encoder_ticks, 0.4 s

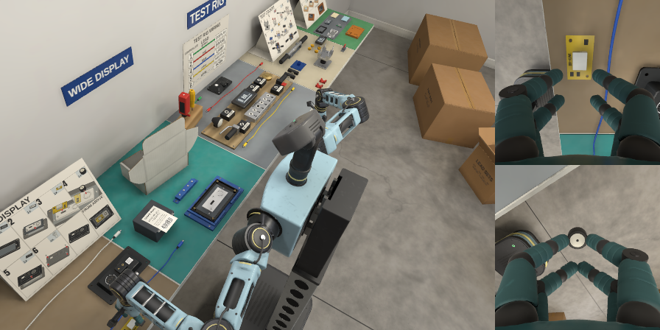R joints 60 113 -95 75 -68 62 -107, 180 -708 46, 0 0 -100, -45 -89 0, 18, tips 19 -17 131, 19 17 131, -19 7 127, -19 -7 127. L joints 118 110 -126 111 -102 85 4, 318 504 62, 0 0 -100, 100 0 0, 33, tips 19 25 131, 19 -25 131, -19 -25 131, -19 25 131. Torso joints 675. Base. Camera -96 766 1299, 26 -62 -74, -86 -49 11
2727,3329,965,2902,1270,2748,832,18,19,-17,131,19,17,131,-19,7,127,-19,-7,127,3392,3302,617,3314,887,3013,2098,33,19,25,131,19,-25,131,-19,-25,131,-19,25,131,675,0,0,2048

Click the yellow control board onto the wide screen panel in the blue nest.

2727,3329,966,2902,1270,2749,832,4,19,-8,128,19,3,126,-19,5,126,-19,-5,126,3320,3268,621,3294,899,2940,2106,34,19,25,131,19,-25,131,-19,-25,131,-19,25,131,675,0,0,2048
